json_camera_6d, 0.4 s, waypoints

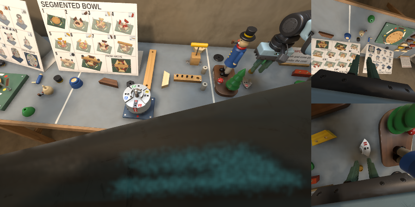R 465 -157 627, 0 50 87, -99 -10 6, 24. L -476 -97 317, -14 -7 99, -98 -14 -14, 21. Base. Head -15 60. Camera 541, 0 -50 -87
{"right": {"position": [0.465, -0.157, 0.627], "rotation": [-0.118, 0.860, -0.497, -0.993, -0.101, 0.061], "gripper": 0.024}, "left": {"position": [-0.476, -0.097, 0.317], "rotation": [-0.144, 0.988, 0.055, -0.980, -0.135, -0.145], "gripper": 0.021}, "base": [0.000, 0.000, 0.000], "head": [-0.260, 1.046]}

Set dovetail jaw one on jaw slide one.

{"right": {"position": [0.460, -0.111, 0.659], "rotation": [-0.127, 0.859, -0.497, -0.992, -0.109, 0.065], "gripper": 0.024}, "left": {"position": [-0.476, -0.097, 0.317], "rotation": [-0.144, 0.988, 0.055, -0.980, -0.135, -0.145], "gripper": 0.021}, "base": [0.000, 0.000, 0.000], "head": [-0.260, 1.046]}
